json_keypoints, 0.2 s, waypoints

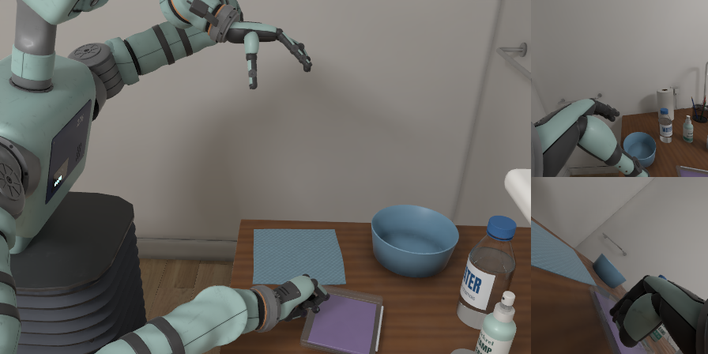R 588 -192 25, 46 31 -83, 69 47 55, 0, tips 17 37 68, 14 41 105, 5 37 63. L 522 19 351, 41 -51 -75, -90 -37 -23, 81, tips 13 10 103, 18 -89 104, 3 -89 105. Camera 537 -816 628, -4 87 -50, 100 5 0
{"right": {"points": [533.7, -229.8, 124.7, 581.6, -197.1, 19.2, 595.3, -187.7, 30.2], "thumb": [17.5, 36.9, 67.7], "index": [14.4, 40.6, 104.6], "middle": [4.9, 36.7, 62.6]}, "left": {"points": [472.7, 80.6, 441.7, 476.7, 0.2, 339.6, 567.0, 37.8, 363.0], "thumb": [12.7, 10.3, 103.3], "index": [17.8, -89.0, 104.3], "middle": [3.4, -89.5, 105.3]}}

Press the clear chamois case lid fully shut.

{"right": {"points": [536.4, -229.4, 117.7, 583.4, -197.2, 11.6, 597.3, -187.7, 22.5], "thumb": [17.4, 37.1, 67.8], "index": [13.8, 40.6, 104.5], "middle": [4.9, 36.4, 62.6]}, "left": {"points": [474.7, 80.3, 441.1, 478.7, -0.2, 339.0, 569.0, 37.4, 362.4]}}
